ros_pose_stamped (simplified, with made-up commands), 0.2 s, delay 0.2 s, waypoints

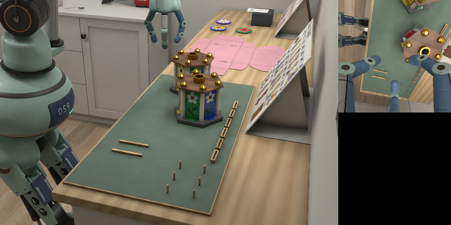R 386 97 260, 1 0 -100, 97 -23 1, 60, tips 0 -38 146, 33 19 147, -33 19 146. Base. Camera 767 -1017 634, -28 84 -46, 95 32 0
pose: {position: {x: 0.3860, y: 0.0970, z: 0.2603}, orientation: {x: 0.783, y: 0.622, z: 0.004, w: 0.003}}
gripper: {position: 0.0596}
thumb: {thumb_x: 0.0000, thumb_y: -0.0378, thumb_z: 0.1464}
index: {index_x: 0.0328, index_y: 0.0188, index_z: 0.1466}
middle: {middle_x: -0.0327, middle_y: 0.0191, middle_z: 0.1464}
base: {forward: 0.0000, left: 0.0000, turn_left: 0.000}

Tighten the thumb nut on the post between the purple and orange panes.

pose: {position: {x: 0.3837, y: 0.0953, z: 0.2598}, orientation: {x: 0.783, y: 0.622, z: 0.000, w: 0.002}}
gripper: {position: 0.0595}
thumb: {thumb_x: 0.0000, thumb_y: -0.0368, thumb_z: 0.1460}
index: {index_x: 0.0329, index_y: 0.0184, index_z: 0.1467}
middle: {middle_x: -0.0320, middle_y: 0.0197, middle_z: 0.1469}
base: {forward: 0.0002, left: -0.0002, turn_left: 0.000}
